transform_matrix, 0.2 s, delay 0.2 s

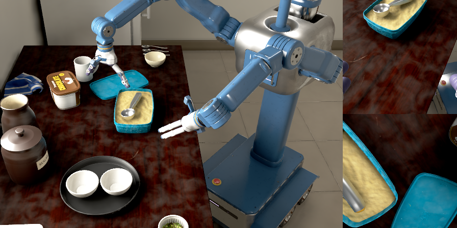R 577 -462 128, -1 0 -100, 19 -98 -1, 126, tips 0 -96 131, 12 97 132, -12 97 133. L 623 -35 155, -19 -68 -71, -96 27 0, 126, tips 0 74 145, 12 -73 146, -12 -73 146. Camera 1458 616 1020, -61 -51 -61, -66 75 3
right matrix: 0.982 0.188 -0.013 0.577 0.188 -0.982 0.005 -0.462 -0.012 -0.007 -1.000 0.128; gripper: 0.126; thumb: 0.000 -0.096 0.131; index: 0.012 0.097 0.132; middle: -0.012 0.097 0.133
left matrix: -0.188 -0.963 -0.193 0.623 -0.680 0.269 -0.682 -0.035 0.709 0.003 -0.705 0.155; gripper: 0.126; thumb: 0.000 0.074 0.145; index: 0.012 -0.073 0.146; middle: -0.012 -0.073 0.146

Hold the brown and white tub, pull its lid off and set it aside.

right matrix: 0.956 -0.131 0.261 0.624 -0.125 -0.991 -0.042 -0.563 0.264 0.007 -0.964 0.148; thumb: 0.000 -0.103 0.126; index: 0.012 0.102 0.129; middle: -0.012 0.103 0.129
left matrix: -0.251 -0.963 -0.096 0.644 -0.905 0.269 -0.329 0.034 0.343 0.004 -0.939 0.199; thumb: 0.000 0.078 0.144; index: 0.012 -0.077 0.145; middle: -0.012 -0.077 0.145
